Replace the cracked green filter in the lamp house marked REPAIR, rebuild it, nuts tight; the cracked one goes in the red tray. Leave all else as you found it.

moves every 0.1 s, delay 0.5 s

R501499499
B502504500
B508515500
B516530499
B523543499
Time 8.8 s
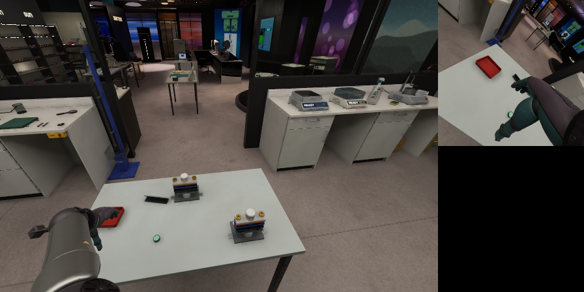C533 R393653343500600500475500597096t515488623i521606624m504606625r487607622l472604602e462565260

B526549498
R500500501 B526548498
B523541499
B517530500
B508515500
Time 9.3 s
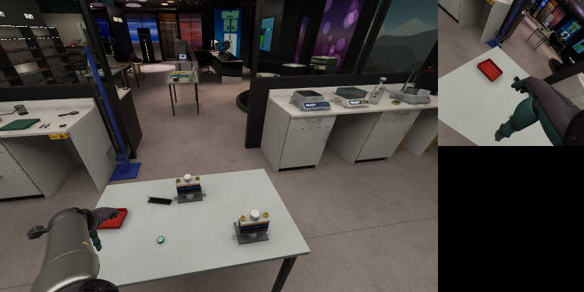C533 R392652343500600500475500597096t515488623i521606624m504606625r487607622l472604602e462566260

hold
hold
hold
hold
hold
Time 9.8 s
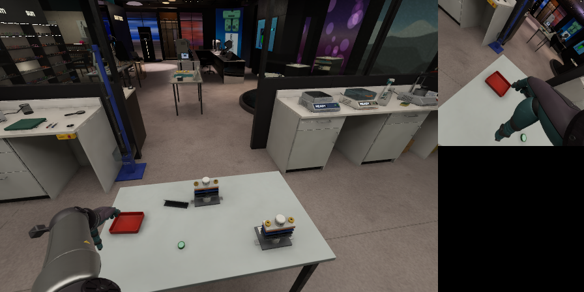C533 R394653343501600500475500597096t515488623i521606624m504606625r487607622l472604602e464565259

hold
hold
hold
hold
Ri501500500r500487501l500497502
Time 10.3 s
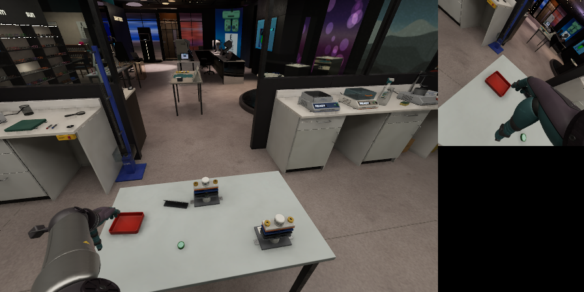C533 R393653343500600500475500597096t515488623i521606624m504606625r487607622l472604602e462565260

Ri502500500m501500500r500460494l502476507
Rm502500500r502439468l506444494
Ri502500500m502500500r503448451l507438465
Rr502474452l505460454
Rr501494472l502489463
Rl500500487
Rt500502501i500497501m500498500l500501494
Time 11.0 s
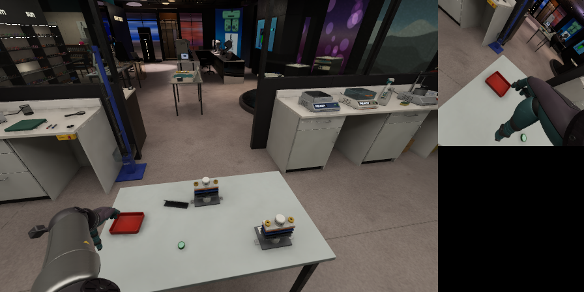C533 R393653343500600500475500597096t515488623i522605624m504606625r487580620l473590608e462565260

R507500504500501500500t500512501i500485501m500488500
R514500511500502500500
R527500521500505500500t500514501i500489500m500488500
R537501531500506500500t500512500i500490500m500488500
R545501537500508500500t500513500i500489500m500488500
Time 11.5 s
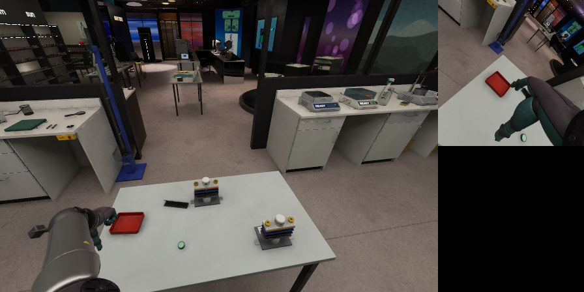C533 R393653343500600500475500597096t515488623i524605624m506606625r490540566l478538562e462565260

R549501541500509500500t500512500i500489500m500488500
R551502542500509500500t500511500i500489500m500488500
R552502542500509500500t500510500i500490500m500488500
R552502542500509501500t500509500i500494500m500495500
R552502542500509500500t500502500i500496500m500495500
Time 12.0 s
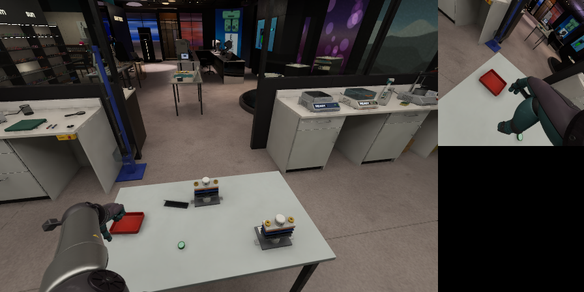C533 R402653351500600500480500598067t515506625i524586626m506589625r490540566l478539560e464563264

R551501543501509500500t500503500
R551501543501509500500t500504499i500496499m500496499
R551501542501509500500t500501500i500499500m500499500
R552501542500509500500t500501500
R552502542500509500500
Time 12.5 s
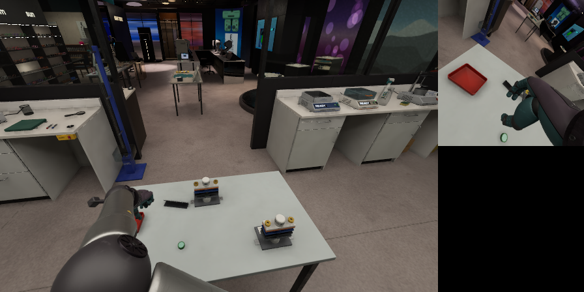C533 R424654369500600499493501600036t515521625i524572626m506573625r490540566l478539560e467560274

R551502543500509500500i500501500
R551502542500509500500
R551501542500509500500
R552501542501509500500
R551502542501509500500
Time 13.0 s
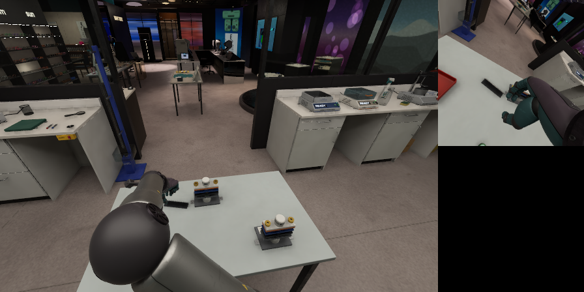C533 R445655387500600500507500600032t515523624i524570626m506571625r490540566l478539560e470560287

R551502542501509500500
R552502542500508500500
R551502541500508500500
R548501540500508501500
R541501534501507500500
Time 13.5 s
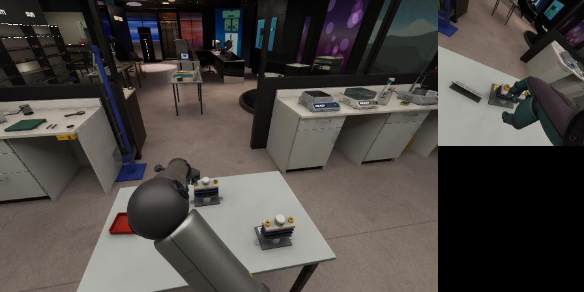C533 R467657406500600500520500598032t515523624i524570626m506571625r490540566l478539560e475563302

R532500526501506500500
R520500515
R511499507
hold
hold
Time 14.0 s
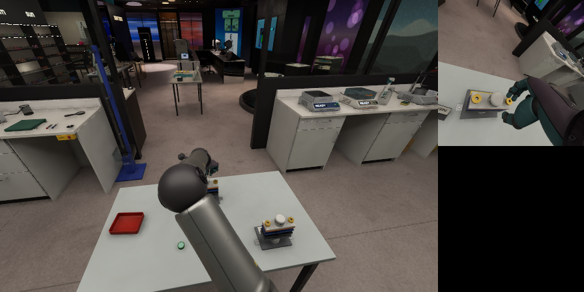C533 R486658422500600499531501595032t515523624i524570626m506571625r490540566l478539560e481567315

hold
hold
hold
R501499498
R502499498
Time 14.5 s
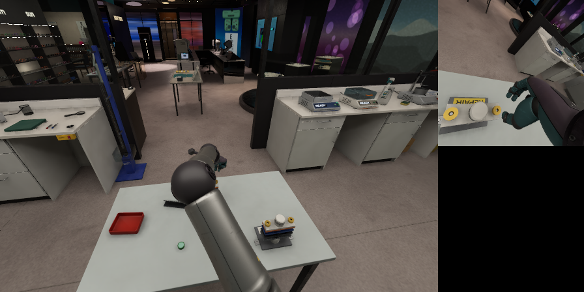C533 R495658429500600500536500593032t515523624i524570626m506571625r490540566l478539560e485570321

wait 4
R501500499
R502503498499501500500
R504508496497501500500e506501505
R505513493495501500500e514498509
R506515492494501500500e522495511
R506515491494501500500e527494512
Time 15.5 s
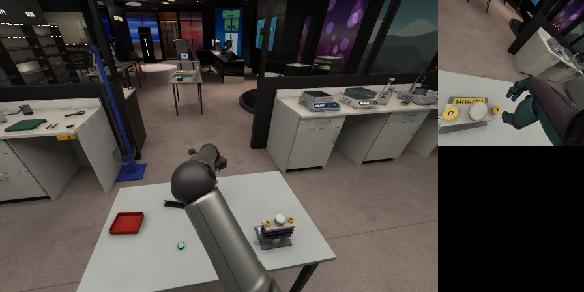C533 R495658429500600500536500593032t515523624i524570626m506571625r490540566l478539560e485570321

R505513493495501499500e531494513
R503508495e534493512
R500501498e536492511
R498494501502499500500e536492509
R497489504504499501500e535493507
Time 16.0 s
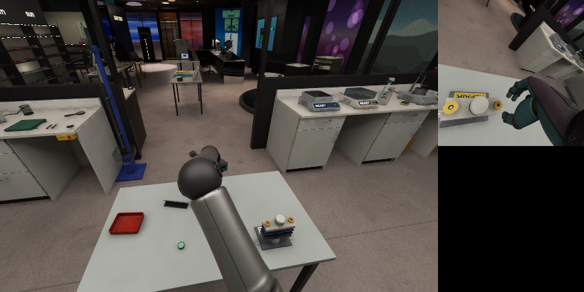C533 R496663426500600493537506593032t515523624i524570626m506571625r490540566l478539560e490569324

R497484507506499501500e532494505
R497482508506499501500e527495504
R498483507505499501500e521497503
R498486505504499501500e514498502
Re508500501
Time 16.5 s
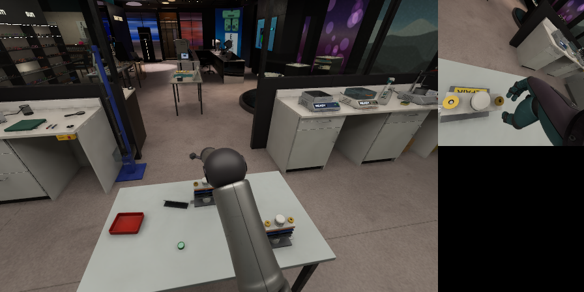C533 R496665425501600492538507592032t515523624i524570626m506571625r490540566l478539560e502566328

hold
hold
hold
hold
Re511502505
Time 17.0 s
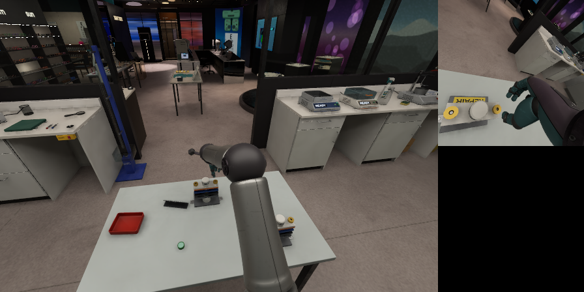C533 R495658429500600499536501593032t515523624i524570626m506571625r490540566l478539560e513564329

Re521504508
Re528507511
Re530509511
Re530511511
Re531513512
Re531516512
Re531518513
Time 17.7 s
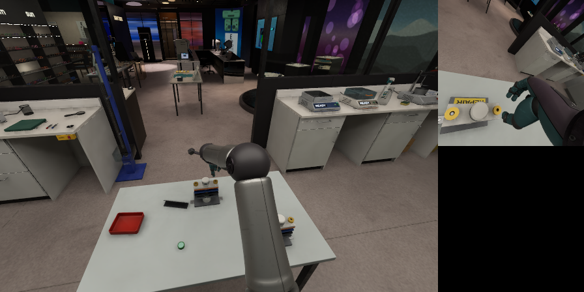C533 R494658429500600500536500593032t515523624i524570626m506571625r490540566l478539560e520564330

Re530521513
Re530523513
Re529527513
Re528529513
Re524528511
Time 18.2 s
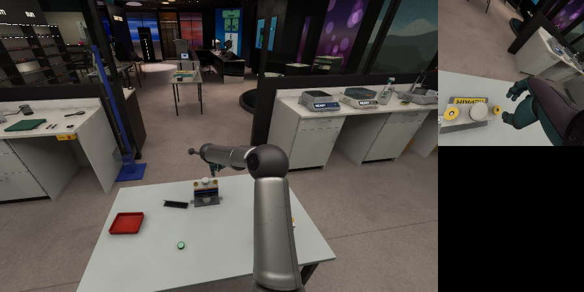C533 R494658429500600500536500593032t515523624i524570626m506571625r490540566l478539560e533570335

hold
R501500499
hold
hold
R500499499
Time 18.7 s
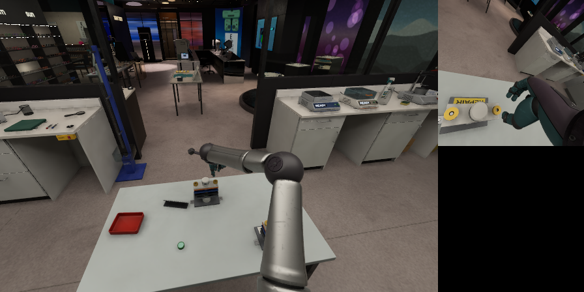C533 R494658429500600500536500593032t515523624i524570626m506571625r490540566l478539560e545580340

hold
R500498499e500505500
Re500507499
Re500509499
Re499509498
Re499511498
Re499513497
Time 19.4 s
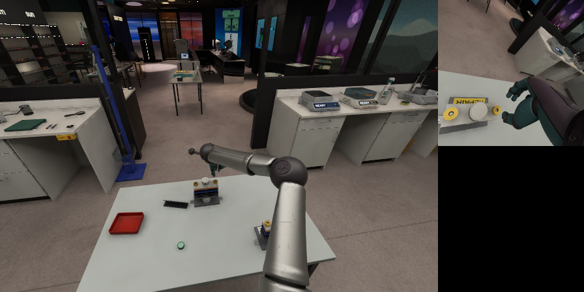C533 R494658429500600500536500593032t515523624i524570626m506571625r490540566l478539560e547582340

Re499514496
R501498499e499515496
Re498516496
Re498518496
Re497519496
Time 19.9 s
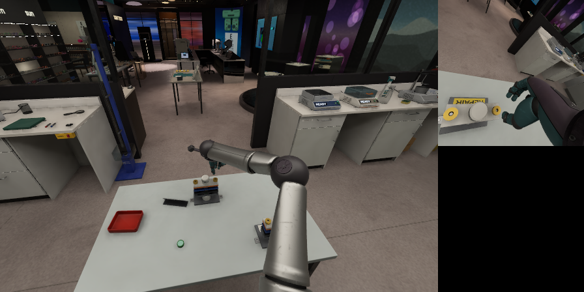C533 R494653429500600500536500593032t515523624i524570626m506571625r490540566l478539560e547581340

Re497520496
Re497520496
Re497520496
Re496520497
Re496520497
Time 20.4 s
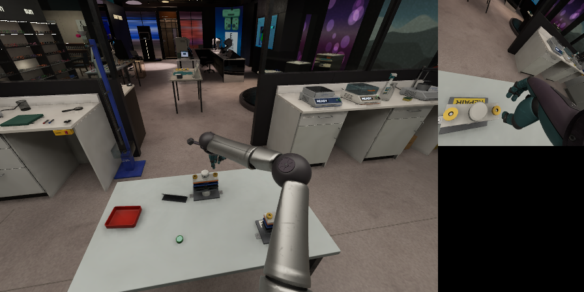C533 R494642429500600500536500593032t515523624i524570626m506571625r490540566l478539560e547577337

Re495520497
Re495521497
Re495521497
R500500499e495520498
Re495517498
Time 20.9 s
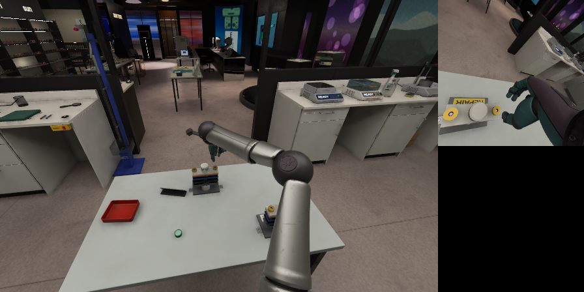C533 R494630429500600500536500593032t515523624i524570626m506571625r490540566l478539560e546574335

Re496515499
Re496513499
hold
Re497509500
R500500499
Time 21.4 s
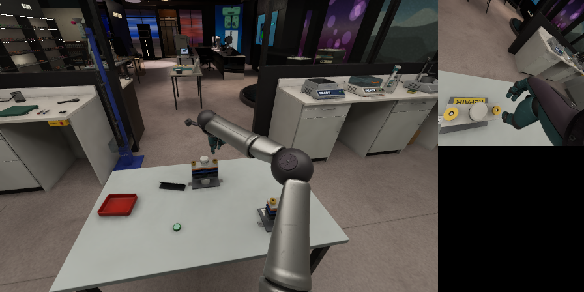C533 R494619429500600500536500593032t515523624i524570626m506571625r490540566l478539560e544571334

hold
hold
hold
R501510498
R501521497
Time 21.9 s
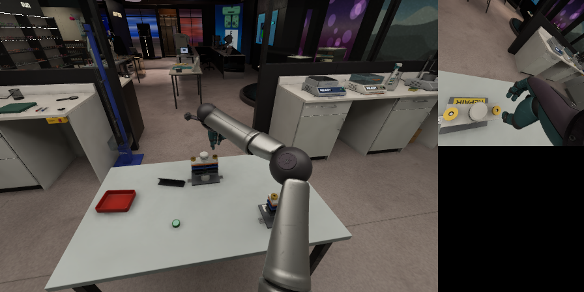C533 R494614429500600500536500593032t515523624i524570626m506571625r490540566l478539560e543569333

R500531497
R500534497e506509504
R500529497e505509505
R501522498e504508504
R500515499e502505503
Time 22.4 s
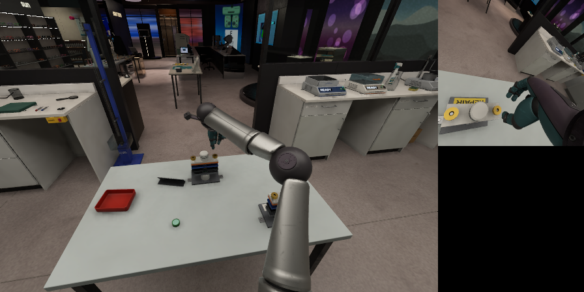C533 R494616429500600500536500593032t515523624i524570626m506571625r490540566l478539560e543569333

R500513499e501504503
R500509499e501504503
hold
hold
hold
